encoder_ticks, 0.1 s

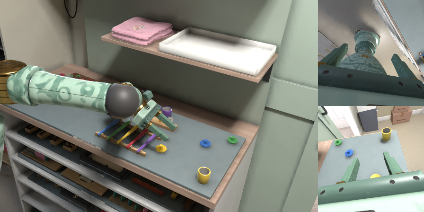R joints 95 113 -115 116 80 -132 -1, 135 -700 967, -45 -74 -50, -86 51 0, 61. L joints 132 13 -87 100 164 -116 128, 349 -2 1213, 0 0 -100, 0 -100 0, 110. Torso joints 325. Base. Camera -735 -529 1609, 84 -13 -52, -12 -99 5
3129,3338,742,3367,2960,544,2033,61,3551,2198,1062,3187,3912,730,3504,110,325,0,0,2048

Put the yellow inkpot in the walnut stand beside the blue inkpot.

3137,3356,748,3277,2999,559,2025,61,3553,2197,1062,3185,3914,729,3504,110,324,0,0,2048
